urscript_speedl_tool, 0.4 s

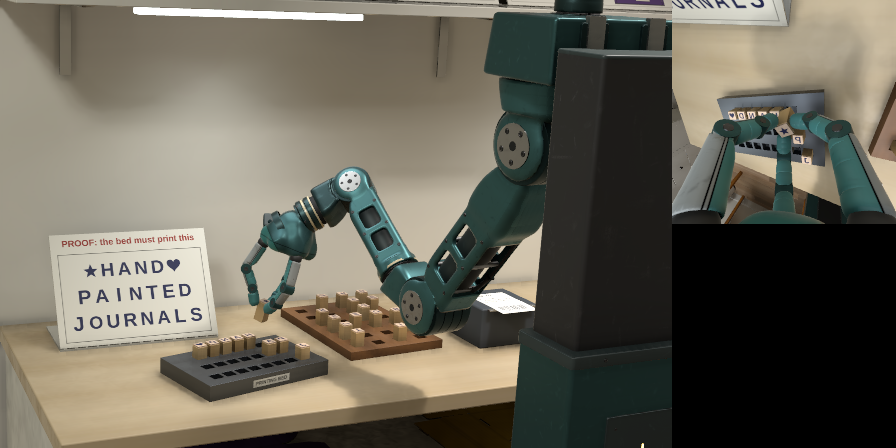R -93 550 1821, -33 94 -10, 95 33 -2, 18, tips 0 -17 152, 15 8 152, -15 9 152. Base. Camera 649, 1 22 98, 100 -5 0

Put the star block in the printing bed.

speedl(in_tool([-0.023, 0.001, 0.015, 0.02, -0.03, 0.80]), a=5)
rq_move(250)
set_thumb([0.000, 0.000, 0.000])
set_index([0.000, 0.000, 0.000])
set_middle([0.000, 0.000, 0.000])
set_base([0.000, 0.000, 0.000])
